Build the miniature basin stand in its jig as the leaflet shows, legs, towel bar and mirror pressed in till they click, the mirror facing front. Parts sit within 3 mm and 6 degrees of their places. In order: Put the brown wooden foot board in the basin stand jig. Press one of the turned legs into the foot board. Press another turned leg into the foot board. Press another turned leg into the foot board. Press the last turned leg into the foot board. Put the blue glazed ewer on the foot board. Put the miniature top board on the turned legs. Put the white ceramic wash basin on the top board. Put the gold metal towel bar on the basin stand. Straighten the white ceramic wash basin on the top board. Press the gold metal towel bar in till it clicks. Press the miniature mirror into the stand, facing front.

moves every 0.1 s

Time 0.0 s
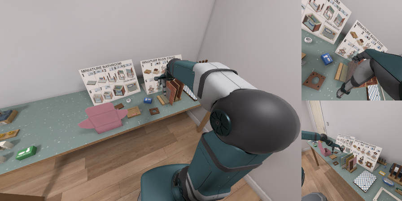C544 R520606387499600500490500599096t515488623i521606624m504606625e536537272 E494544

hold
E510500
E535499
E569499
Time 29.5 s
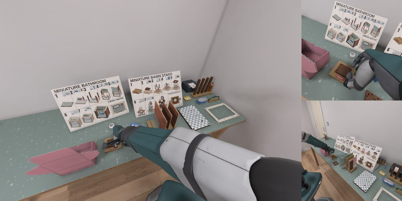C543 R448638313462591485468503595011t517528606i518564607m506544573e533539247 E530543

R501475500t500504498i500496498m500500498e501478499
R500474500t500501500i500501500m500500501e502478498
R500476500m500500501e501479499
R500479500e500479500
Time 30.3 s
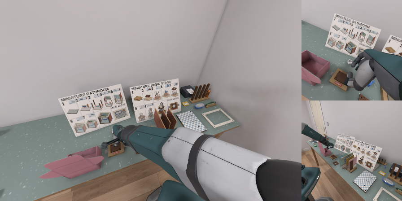C543 R448636313462591485468503595009t517530606i518565608m506543574e534539246 E530543

R500479500e500479500
R500480500e500479500
R500480500e500479500
R501480500e499479501
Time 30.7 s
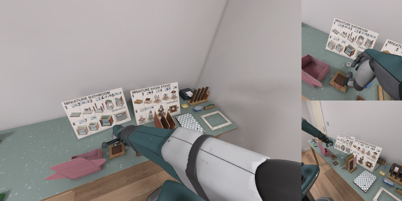C543 R448637313462591485468503595009t517530606i518565608m506543574e534539246 E530543

R500478500e500478500
R500479500e500479500
R500480500e500480500
R500480500e500480500
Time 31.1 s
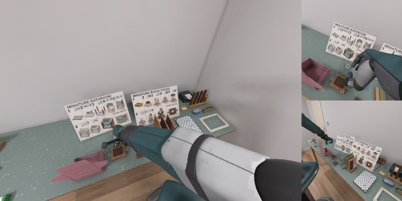C543 R448637313462591485468503595009t517530606i518565608m506543574e534539246 E530543

R500479500e500479500
R500478500e500479500
R500479500e500479500
R501480500e500479500
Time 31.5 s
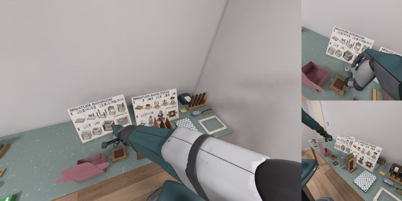C543 R448637313462591485468503595009t517530606i518565608m506543574e534539246 E530543

R501479500e500479500
R500478500e500479500
R500479500e500479500
R500480499e500479500
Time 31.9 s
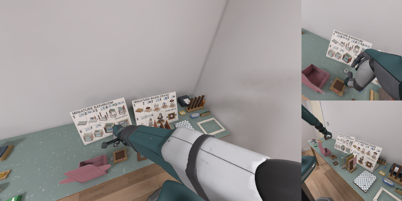C543 R448637313462591485468503595009t517530606i518565608m506543574e534538246 E530543

R500480500e500479500
R500478500e500479500
R500478500e500479500
R500478500e500479500
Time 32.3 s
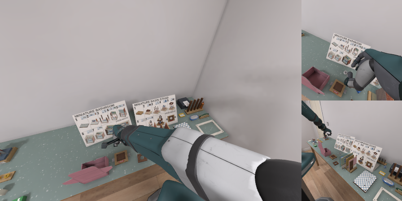C543 R448637313462591485468503595009t517530606i518565608m506543574e534538246 E530543

R500480500e500479500
R500480500e500479500
R501480500e500479500
R501480500e500479500
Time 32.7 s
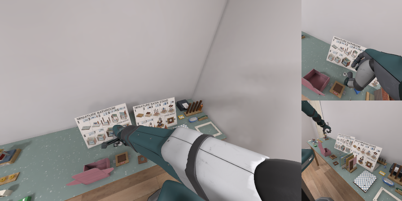C543 R448637313462591485468503595009t517530606i518565608m506543574e534539246 E530543

R500482500e499479501
R500485500e497481502
R500489500e498486501
R500493500e500492500
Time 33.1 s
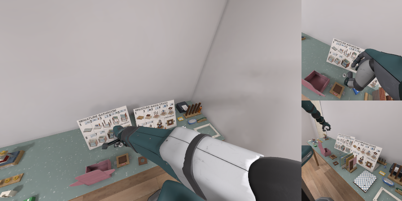C543 R448638313462591485468503595009t517530606i518565608m506543574e533539247 E530543

R500496500e500497500
hold
hold
hold
B501500502
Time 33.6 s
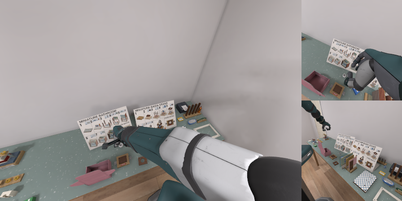C543 R448639313462591485468503595009t517530606i518565608m506543574e533539247 E530543

B506500509
B513500521
R501500500 B521501533
R501500500500499500500 B528501544
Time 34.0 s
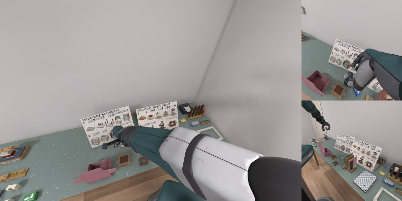C543 R448639313462591485468503595009t517530606i518565608m506543574e533539247 E530543

R500500500 B534502552
B540502561
B545503569
R500500501 B548503574
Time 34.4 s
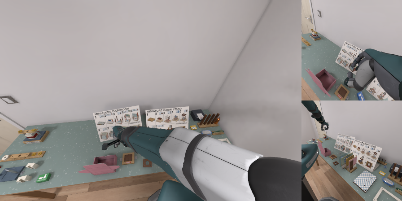C543 R448639313463592485468502595009t517530606i518565608m506543574e533539247 E530543

B551504578
B552504580
B552504579
B551504578
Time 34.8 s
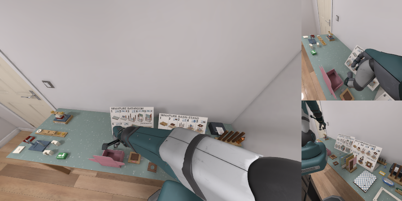C543 R448639313463592485467502595009t517530606i518565608m506543574e533539247 E530543

B548504574
B545503570
B541503562
B536502555
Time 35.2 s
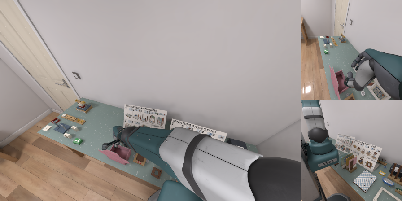C543 R448639313463591485467502595009t517530606i518565608m506543574e533539247 E530543

B531502546
B524501536
R500499500 B516501525
B509501514
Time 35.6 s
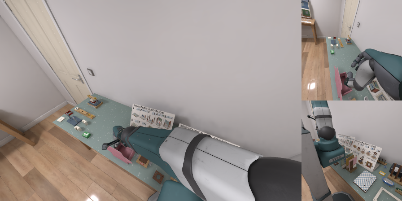C543 R448639313463591485467503595009t517530606i518565608m506543574e533539246 E530543

R500499499 B503501509
R501500500500500500500 B500501515
R500500499 B499501531
B499501547
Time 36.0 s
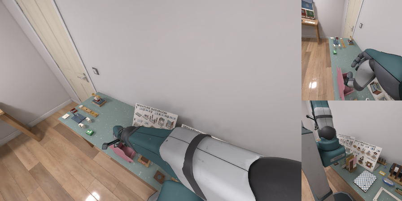C543 R448638313463592485468502595009t517530606i518565608m506543574e533539247 E530543

B500501560
B500501568
R500500500 B500501573
B500501574
